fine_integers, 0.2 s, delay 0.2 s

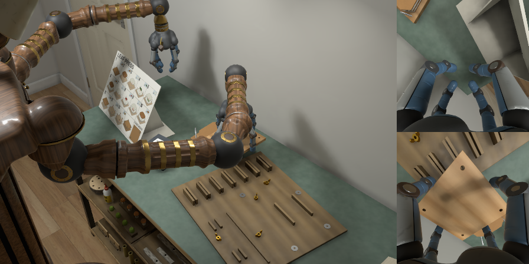R 796 -149 106, 0 0 -100, 0 100 0, 166, tips 0 -94 180, 92 -1 179, 0 91 180, -92 -1 179. L 821 330 234, 0 -1 -100, -100 -8 0, 48, tips 0 34 179, 33 0 179, 0 -34 179, -34 0 179. Base. Camera -178 -1156 1193, 49 63 -60, 76 -64 -5
79595,-14855,10643,-4,-31368,28,16589,0,-9413,18024,9232,-74,17910,12,9136,17965,-9226,-91,17941,82091,32986,23433,23079,-21244,75,4769,0,3360,17940,3349,5,17909,31,-3369,17925,-3358,39,17917,0,0,0

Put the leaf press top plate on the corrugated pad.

81430,-4730,9917,743,-31408,-4,15089,0,-9071,18115,7942,103,18017,26,8117,18100,-7938,103,18047,82105,33895,23711,23104,-21245,8,2495,0,2094,17707,2050,5,17639,31,-2006,17659,-2032,39,17651,11,8,3
